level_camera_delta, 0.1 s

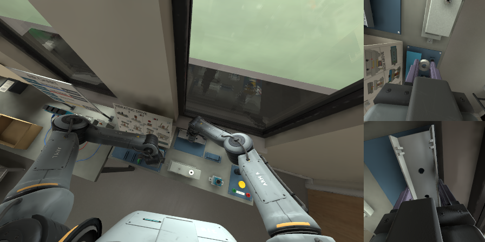R 81 941 230, 0 100 0, 29 0 96, 66. L -140 818 50, 0 100 0, -28 0 -96, 28. Base. Head 8 69. Camera 967, 0 93 36, 100 0 0

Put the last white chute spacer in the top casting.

R500500500500500500490 L545487480500500501472 B500500500
